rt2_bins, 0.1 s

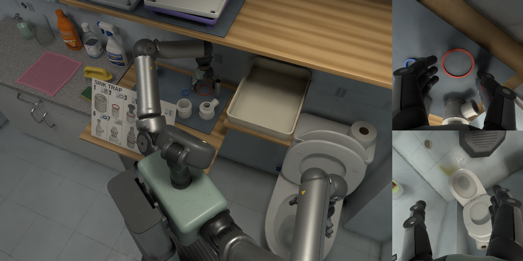R 369 -311 228, 0 0 -100, 0 100 0, 126, tips 0 -75 145, 23 74 147, 0 74 147, -23 74 147. L 494 513 42, 0 1 -100, 84 -54 -1, 79, tips 0 49 145, 23 -47 146, 0 -48 147, -23 -47 146. Base. Camera -128 -430 1339, 28 48 -83, 83 -56 -4

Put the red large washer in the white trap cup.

0 128 128 128 128 128 128 0 128 128 128 128 128 128 128 128 128 128 128 128 128 129 127 128 128 128 112 128 127 128 128 129 128 128 129 128 128 130 128 128 128 128
